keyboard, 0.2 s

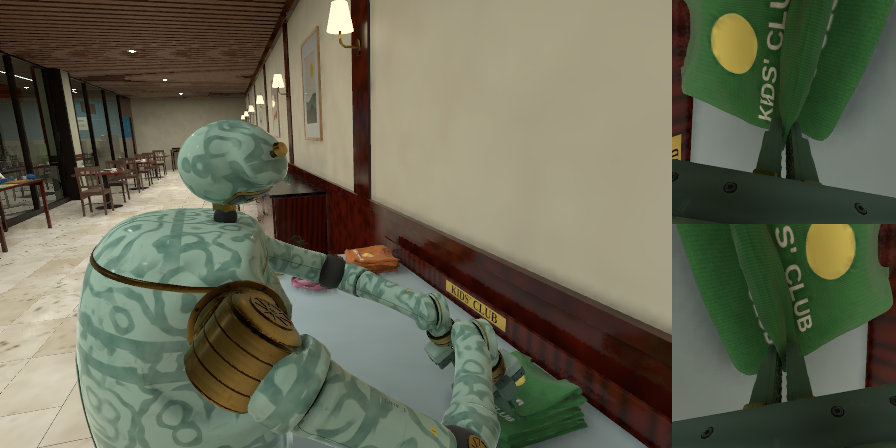R 355 580 723, 48 86 18, 80 -51 30, 7. L 303 580 859, 49 85 19, -80 52 -30, 6. Base. Camera 659, -1 23 97, 100 3 0

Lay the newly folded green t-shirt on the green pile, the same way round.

R> a6 f5 s4 j1 x1 L> a6 f6 s3 j1 x2
